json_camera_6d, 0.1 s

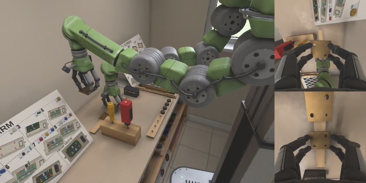R -140 84 1035, 3 83 56, -90 -22 37, 55, tips 18 -36 146, 18 36 146, -18 35 146, -18 -36 147. L -223 -20 772, 3 83 56, -84 -28 47, 42, tips 18 28 146, 18 -30 146, -18 -30 147, -18 31 147. Base. Camera 676, -3 -83 -56
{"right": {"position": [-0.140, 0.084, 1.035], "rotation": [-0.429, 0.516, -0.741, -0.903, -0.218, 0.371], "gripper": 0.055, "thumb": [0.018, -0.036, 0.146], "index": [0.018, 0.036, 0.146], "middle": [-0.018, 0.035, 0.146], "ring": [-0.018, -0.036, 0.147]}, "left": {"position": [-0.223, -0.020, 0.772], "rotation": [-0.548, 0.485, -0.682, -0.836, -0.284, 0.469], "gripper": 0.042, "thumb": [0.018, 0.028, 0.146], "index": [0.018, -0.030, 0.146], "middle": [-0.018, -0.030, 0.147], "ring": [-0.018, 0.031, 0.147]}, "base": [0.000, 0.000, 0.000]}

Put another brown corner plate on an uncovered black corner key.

{"right": {"position": [-0.140, 0.086, 1.036], "rotation": [-0.429, 0.516, -0.742, -0.903, -0.219, 0.370], "gripper": 0.055, "thumb": [0.018, -0.034, 0.146], "index": [0.018, 0.034, 0.146], "middle": [-0.018, 0.034, 0.146], "ring": [-0.018, -0.034, 0.147]}, "left": {"position": [-0.223, -0.020, 0.771], "rotation": [-0.548, 0.484, -0.682, -0.836, -0.284, 0.469], "gripper": 0.027, "thumb": [0.018, 0.014, 0.142], "index": [0.018, -0.006, 0.139], "middle": [-0.018, -0.006, 0.139], "ring": [-0.018, 0.005, 0.139]}, "base": [0.000, 0.000, 0.000]}
